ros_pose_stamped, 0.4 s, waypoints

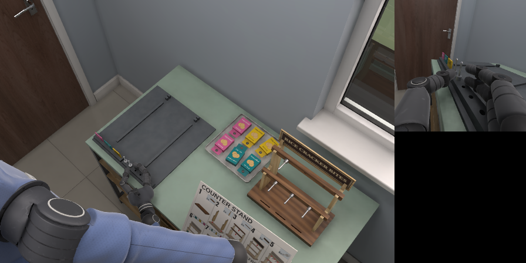R 508 22 53, 60 80 0, 80 -59 12, 20, tips 0 -22 177, 15 20 178, -15 20 178. Base. Camera 18 -694 1620, 43 31 -85, 52 -85 -4
pose: {position: {x: 0.5076, y: 0.0222, z: 0.0528}, orientation: {x: -0.611, y: -0.354, z: -0.651, w: 0.280}}
gripper: {position: 0.0197}
thumb: {thumb_x: 0.0000, thumb_y: -0.0220, thumb_z: 0.1768}
index: {index_x: 0.0152, index_y: 0.0201, index_z: 0.1778}
middle: {middle_x: -0.0152, middle_y: 0.0202, middle_z: 0.1779}
base: {forward: 0.0000, left: 0.0000, turn_left: 0.000}

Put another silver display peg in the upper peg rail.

pose: {position: {x: 0.5240, y: 0.0428, z: 0.0512}, orientation: {x: -0.614, y: -0.352, z: -0.648, w: 0.282}}
gripper: {position: 0.0196}
index: {index_x: 0.0152, index_y: 0.0195, index_z: 0.1778}
middle: {middle_x: -0.0152, middle_y: 0.0202, middle_z: 0.1778}
